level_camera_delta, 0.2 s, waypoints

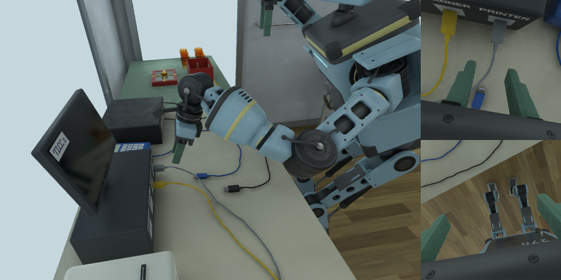R 172 158 882, 0 100 0, 7 0 100, 110. L -111 432 575, -33 94 -5, -13 1 99, 38. Camera 528, -2 56 83, 100 3 0

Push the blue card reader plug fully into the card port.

R500500500 L548514503500508499500
